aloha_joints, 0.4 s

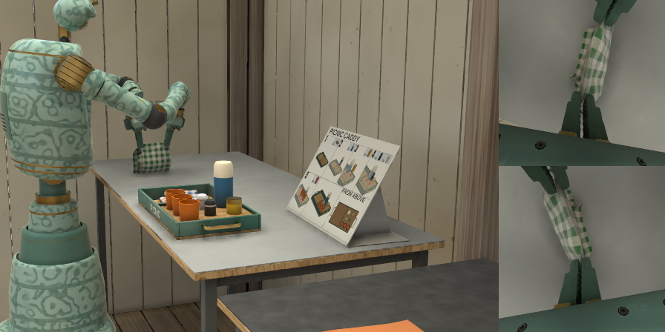R joints 64 -1 -57 72 108 -125 -73, 461 64 123, -20 23 -95, 6 97 22, 2. L joints 80 17 -94 121 113 -134 154, 351 64 122, 20 22 -96, 4 -98 -22, 5. Torso joints 341. Base. Camera -322 -2605 556, 39 90 -19, 92 -39 0
[1.388, 0.294, -1.645, 2.108, 1.968, -2.343, 2.687, 0.05, 1.110, -0.026, -1.003, 1.257, 1.877, -2.181, -1.276, 0.02, 0.341, 0.000, 0.000, 0.000]

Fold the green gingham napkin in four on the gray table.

[1.385, 0.221, -1.669, 2.046, 1.961, -2.336, 2.699, 0.06, 1.076, 0.036, -0.992, 1.320, 1.874, -2.172, -1.298, 0.01, 0.341, 0.000, 0.000, 0.000]
